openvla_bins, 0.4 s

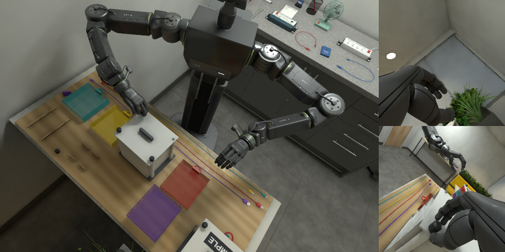R -196 -60 927, 6 64 77, 79 44 -43, 21, tips 12 22 105, 20 56 105, 5 56 105, -8 34 55, -18 32 50. L 104 125 797, -71 70 6, 25 17 95, 26, tips 13 -20 104, 17 -59 105, 3 -58 105, -10 -59 102, -23 -61 92. Base. Camera 1010, 14 -50 -85

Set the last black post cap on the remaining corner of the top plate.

121 121 109 128 133 137 87 128 127 128 128 130 128 128 130 128 128 128 128 128 128 128 128 128 128 128 128 128 82 128 128 128 128 128 128 128 128 128 128 128 128 128 128 128 128 128 128
